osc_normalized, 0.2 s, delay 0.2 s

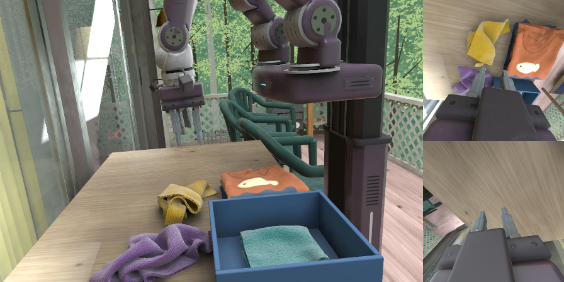R 384 -55 154, -9 -26 -96, 46 85 -27, 35. L 368 234 190, -6 0 -100, -100 3 6, 36. Base. Camera 358 971 373, -5 -96 -26, -99 8 -8

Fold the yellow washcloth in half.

[-0.001, -0.006, 0.000, 0.000, 0.000, 0.000, 0.25, -0.001, -0.007, 0.002, 0.000, 0.000, 0.000, 0.24, 0.031, 0.160, 0.000]
